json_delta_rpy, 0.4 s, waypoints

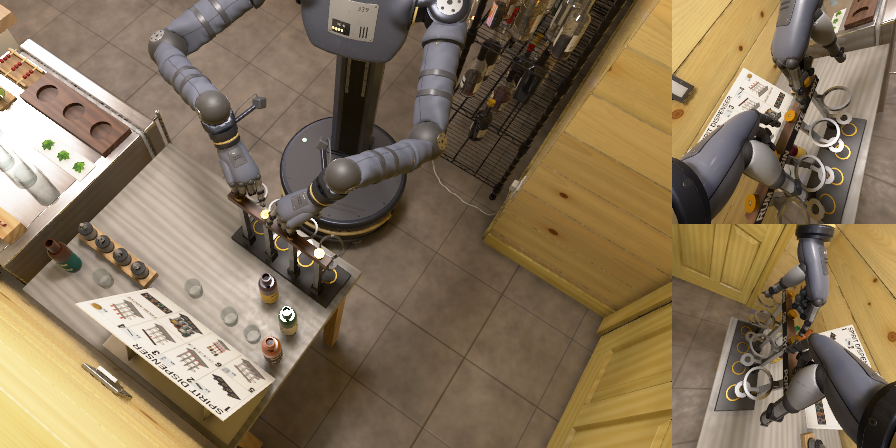R 585 -124 286, 0 0 -100, 69 73 0, 71, tips 15 -12 123, 17 103 125, 6 43 74, -10 40 66, -21 39 60. L 644 3 288, 0 0 -100, -48 88 0, 73, tips 15 12 123, 15 -107 123, 6 -44 74, -10 -40 66, -21 -39 60. Base. Camera 1161 193 1463, -41 -7 -91, -26 96 4

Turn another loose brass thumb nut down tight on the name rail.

{"right": {"position": {"x": 40.7, "y": 10.2, "z": 1.1}, "rotation": {"roll": 0.0, "pitch": 0.1, "yaw": 0.1}, "grip": 0.73, "thumb": {"thumb_x": 0.0, "thumb_y": -0.2, "thumb_z": 0.3}, "index": {"index_x": -1.1, "index_y": 2.6, "index_z": -1.1}, "middle": {"middle_x": -0.1, "middle_y": 0.2, "middle_z": -0.5}, "ring": {"ring_x": 0.0, "ring_y": 0.0, "ring_z": 0.1}, "little": {"little_x": -0.5, "little_y": 0.1, "little_z": -0.6}}, "left": {"position": {"x": -42.0, "y": -8.7, "z": -0.8}, "rotation": {"roll": -0.1, "pitch": 0.0, "yaw": -0.1}, "grip": 0.75, "thumb": {"thumb_x": 0.0, "thumb_y": -0.3, "thumb_z": 0.1}, "index": {"index_x": 0.1, "index_y": 0.7, "index_z": 0.3}, "middle": {"middle_x": 0.0, "middle_y": 0.0, "middle_z": 0.8}, "ring": {"ring_x": -0.1, "ring_y": -0.1, "ring_z": -0.1}, "little": {"little_x": 0.0, "little_y": 0.2, "little_z": 0.3}}}
